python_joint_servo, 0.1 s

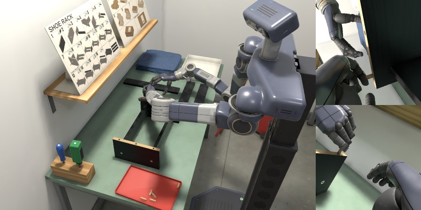R joints 62 26 -36 71 83 -61 -70, 562 -330 115, 47 36 -81, 75 33 58, 80, tips 15 -1 124, 21 94 125, 4 95 125, -13 95 122, -28 96 107. L joints -5 80 -118 56 -37 -7 65, 617 -189 150, 84 -23 -50, 27 96 2, 6, tips 18 -31 107, 18 -62 106, 7 -43 74, -10 -40 66, -21 -39 60. Torso joints 640. Base. Camera 153 1005 1093, 23 -75 -62, -96 -30 0
right.servo_j([1.082, 0.445, -0.624, 1.245, 1.451, -1.070, -1.223])
right.gripper.move(0.080)
right.move_thumb(0.015, -0.001, 0.124)
right.move_index(0.021, 0.094, 0.125)
right.move_middle(0.004, 0.095, 0.125)
right.move_ring(-0.013, 0.095, 0.122)
right.move_little(-0.028, 0.096, 0.107)
left.servo_j([-0.082, 1.391, -2.066, 0.983, -0.653, -0.119, 1.142])
left.gripper.move(0.006)
left.move_thumb(0.018, -0.031, 0.107)
left.move_index(0.018, -0.062, 0.106)
left.move_middle(0.007, -0.043, 0.074)
left.move_ring(-0.010, -0.040, 0.066)
left.move_little(-0.021, -0.039, 0.060)
torso.move(0.640)
base.move(0.000, 0.000, 0.000)

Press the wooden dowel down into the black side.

right.servo_j([1.076, 0.453, -0.624, 1.236, 1.453, -1.067, -1.221])
right.move_middle(0.004, 0.094, 0.125)
right.move_little(-0.027, 0.096, 0.107)
left.servo_j([-0.094, 1.348, -2.056, 0.944, -0.679, -0.097, 1.128])
left.gripper.move(0.007)
left.move_thumb(0.017, -0.031, 0.107)
left.move_index(0.018, -0.064, 0.109)
left.move_ring(-0.010, -0.041, 0.066)
torso.move(0.639)
